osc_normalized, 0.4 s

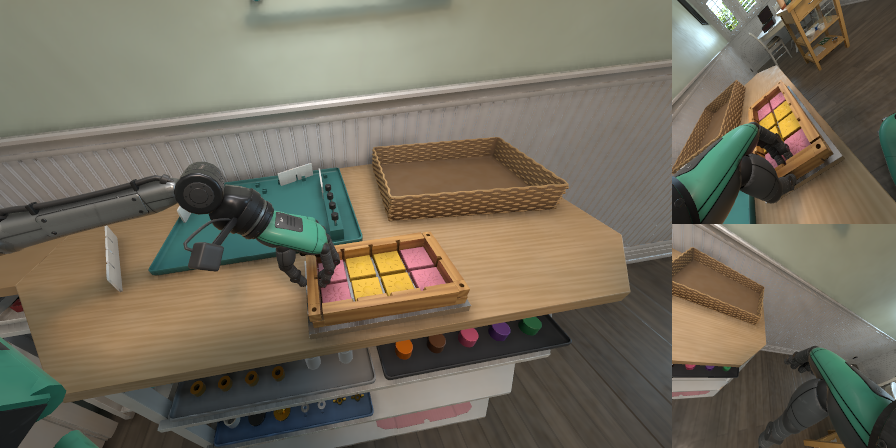R 444 -358 293, 0 0 -100, 100 0 0, 96, tips 15 -12 123, 21 106 124, 4 106 125, -13 107 122, -28 104 102. L 392 201 53, 3 -2 -100, -52 85 -3, 17, tips 14 -29 124, 24 -61 126, 6 -62 126, -10 -43 56, -22 -42 51. Base. Head 23 29. Camera 168 36 387, 70 35 -63, 39 -92 -8

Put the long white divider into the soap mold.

[0.000, 0.000, 0.000, 0.000, 0.000, 0.000, -1.00, 0.000, 0.000, 0.000, 0.000, 0.000, 0.000, 0.000, 0.000, 0.000, 0.000, 0.000, 0.000, 0.000, 0.000, 0.000, 0.000, 0.000, 0.000, 0.000, 0.000, 0.000, 0.42, 0.005, 0.017, 0.000, 0.000, -0.040, 0.000, 0.000, -0.032, 0.000, 0.001, 0.011, 0.034, -0.003, 0.004, 0.024, 0.000, 0.000, 0.000, 0.000, 0.000]
